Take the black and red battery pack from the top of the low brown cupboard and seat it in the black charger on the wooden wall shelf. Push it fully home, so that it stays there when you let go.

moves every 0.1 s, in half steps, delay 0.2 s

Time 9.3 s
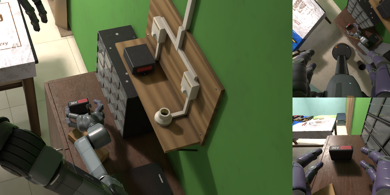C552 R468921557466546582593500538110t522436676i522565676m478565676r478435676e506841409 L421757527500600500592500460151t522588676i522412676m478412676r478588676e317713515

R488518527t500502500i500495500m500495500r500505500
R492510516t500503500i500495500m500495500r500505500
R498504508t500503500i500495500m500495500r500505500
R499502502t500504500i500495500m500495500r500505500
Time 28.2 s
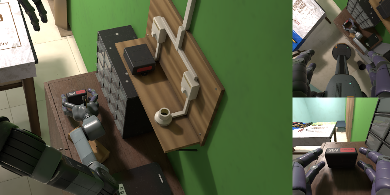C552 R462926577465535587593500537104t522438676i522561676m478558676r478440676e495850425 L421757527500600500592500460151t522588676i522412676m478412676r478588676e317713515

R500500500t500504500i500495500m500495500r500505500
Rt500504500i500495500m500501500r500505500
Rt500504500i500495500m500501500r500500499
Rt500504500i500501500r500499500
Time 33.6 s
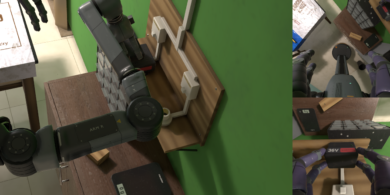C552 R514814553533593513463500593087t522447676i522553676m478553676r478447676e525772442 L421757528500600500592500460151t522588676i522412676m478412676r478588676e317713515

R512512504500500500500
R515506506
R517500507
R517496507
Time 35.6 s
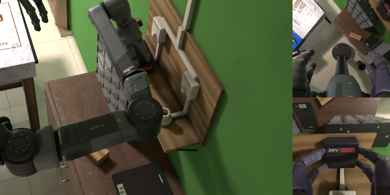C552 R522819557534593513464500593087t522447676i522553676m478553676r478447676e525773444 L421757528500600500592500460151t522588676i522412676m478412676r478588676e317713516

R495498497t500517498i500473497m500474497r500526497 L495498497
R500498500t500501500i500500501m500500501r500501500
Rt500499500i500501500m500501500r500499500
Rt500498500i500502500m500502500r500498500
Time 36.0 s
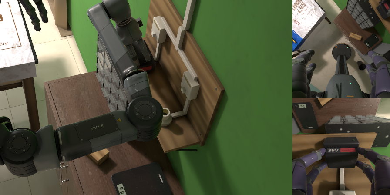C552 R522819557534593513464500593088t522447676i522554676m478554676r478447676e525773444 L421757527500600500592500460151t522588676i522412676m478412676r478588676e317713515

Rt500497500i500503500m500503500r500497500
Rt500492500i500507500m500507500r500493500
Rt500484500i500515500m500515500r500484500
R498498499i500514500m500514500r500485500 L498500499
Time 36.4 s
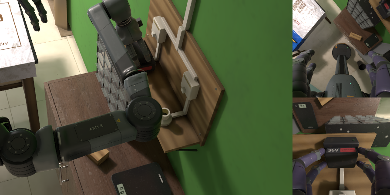C552 R522819557534593513463500593095t522443676i522557676m478557676r478443676e525773444 L421757527500600500592500460151t522588676i522412676m478412676r478588676e317713515

R495488497r500490500
R491474495
R481460492
R473450490
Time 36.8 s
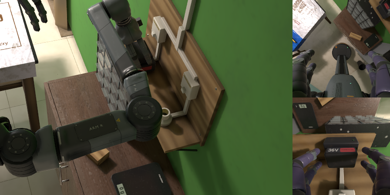C552 R522818557534593513463500593123t522429676i522571676m478571676r478429676e525773444 L420757527500600500592500460151t522588676i522412676m478412676r478588676e317714515

R463440485e495474504
R453434482e496468500
R449440480e494478506
R451450481e494482506
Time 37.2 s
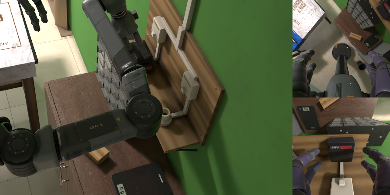C552 R516808555534593513463500593125t522428676i522572676m478572676r478428676e524769444 L421757527500600500592500460151t522588676i522412676m478412676r478588676e317713515

R461462484
R470472489
R483484493
hold
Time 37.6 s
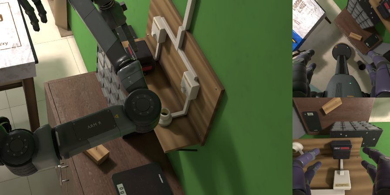C552 R505795550534593513463500593125t522428676i522572676m478572676r478428676e523764445 L420757527500600500592500460151t522588676i522412676m478412676r478588676e317713515

hold
R500502500
hold
hold
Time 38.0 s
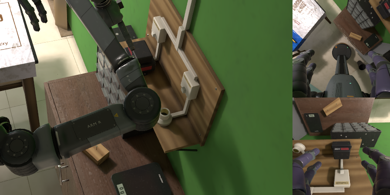C552 R503794550534593513463500593125t522428676i522572676m478572676r478428676e523764445 L420757527500600500592500460151t522588676i522412676m478412676r478588676e317713515

hold
hold
hold
hold
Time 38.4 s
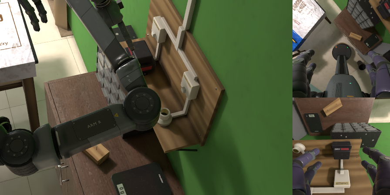C552 R503794550534593513463500593125t522428676i522572676m478572676r478428676e523764445 L420757527500600500592500460151t522588676i522412676m478412676r478588676e317713515

hold
hold
hold
hold
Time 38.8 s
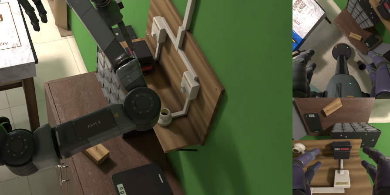C552 R503794550534593513463500593125t522428676i522572676m478572676r478428676e523764445 L420757527500600500592500460151t522588676i522412676m478412676r478588676e317713515

done
